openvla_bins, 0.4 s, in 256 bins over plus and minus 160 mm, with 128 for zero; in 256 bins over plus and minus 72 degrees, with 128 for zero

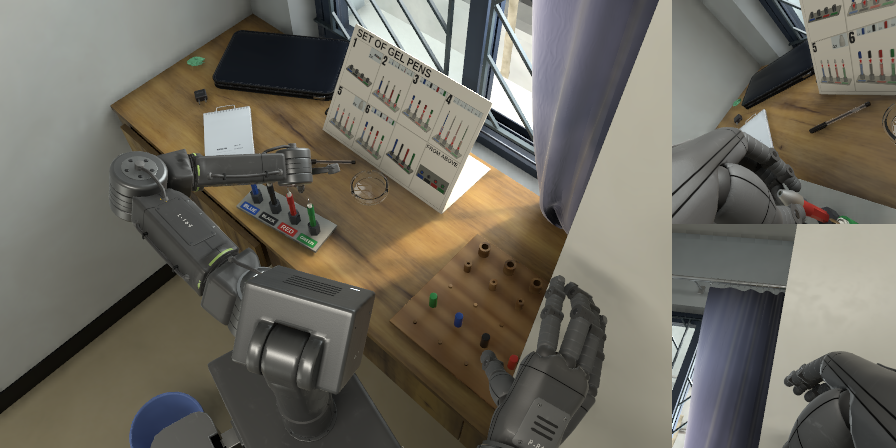R 166 89 563, 13 -50 85, 51 -70 -49, 81, tips 13 -10 103, 18 89 104, 3 90 105, -11 90 102, -24 88 86. L -81 -86 1419, 8 57 82, 29 77 -57, 8, tips 13 -29 104, 20 -50 105, 5 -49 105, -8 -34 54, -18 -33 49. Base. Camera 2165, -8 -57 -82

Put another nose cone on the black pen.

128 128 128 128 128 128 255 128 128 128 128 128 128 128 128 128 128 128 128 128 128 128 82 104 154 127 121 118 16 128 128 128 128 128 128 128 128 128 128 128 128 128 128 128 128 128 128
